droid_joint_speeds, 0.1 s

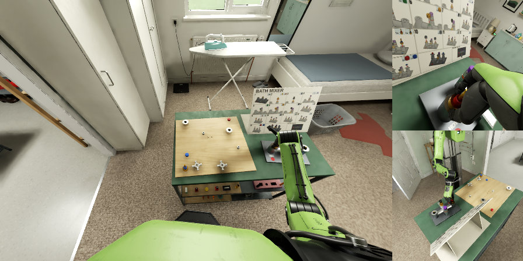R joints 16 27 85 -75 58, 551 -417 84, 10 7 -99, 54 -84 0, 17, tips 14 24 124, 16 69 126, 7 44 70, -10 42 62. Torso joints 786. Base. Camera 124 6 734, 60 5 -80, 9 -100 0

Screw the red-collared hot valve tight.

[-0.01, 0.00, 0.02, -0.01, 0.00, 0.83, -0.055, 0.020, -0.002, 0.058, -0.023, 0.001, 0.000, 0.000, 0.000, 0.000, 0.000, 0.000, 0.000, 0.000, 0.000, 0.00]
